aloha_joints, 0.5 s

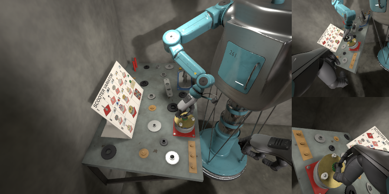R joints 78 9 -114 107 33 -85 117, 392 4 102, -1 1 -100, 100 -8 -1, 7, tips 18 31 107, 18 61 108, 7 45 63. L joints 40 87 -37 113 113 -63 -46, 373 350 283, 0 0 -100, -42 91 0, 14, tips 17 -27 106, 17 -68 108, 6 -44 74. Torso joints 428. Base. Camera 692 437 757, -18 -71 -69, -93 35 -12
[0.700, 1.515, -0.654, 1.967, 1.978, -1.106, -0.810, 0.15, 0.017, -0.027, 0.106, 0.017, -0.068, 0.108, 0.006, -0.044, 0.074, 1.369, 0.153, -1.986, 1.860, 0.579, -1.482, 2.044, 0.08, 0.018, 0.031, 0.107, 0.018, 0.061, 0.108, 0.007, 0.045, 0.063, 0.428, 0.000, 0.000, 0.000]

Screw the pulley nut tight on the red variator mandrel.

[0.700, 1.515, -0.654, 1.969, 1.976, -1.104, -0.809, 0.15, 0.017, -0.026, 0.107, 0.017, -0.068, 0.107, 0.006, -0.044, 0.074, 1.203, -0.021, -1.793, 1.577, 0.739, -1.882, 2.450, 0.00, 0.017, 0.037, 0.103, 0.020, 0.051, 0.104, 0.007, 0.045, 0.063, 0.429, 0.000, 0.000, 0.000]
